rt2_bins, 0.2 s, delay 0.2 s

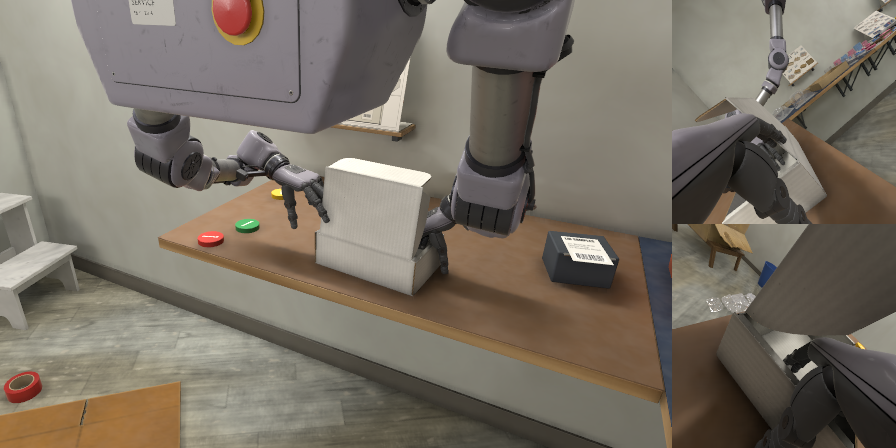R 496 -46 837, 2 -1 -100, -21 98 -1, 96, tips 15 -9 123, 26 106 124, 5 106 125, -11 40 66, -27 38 60. L 436 196 917, -8 -44 -90, 15 88 -44, 96, tips 15 12 123, 26 -102 125, 5 -109 126, -11 -40 66, -27 -37 60. Base. Camera -383 -290 1350, 81 42 -42, 46 -89 2

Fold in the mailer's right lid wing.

0 128 128 128 128 128 128 34 128 128 128 128 128 128 128 128 128 128 128 128 128 128 128 121 138 130 130 127 155 0 128 128 128 128 128 128 128 129 129 128 128 128 128 128 128 128 128 128
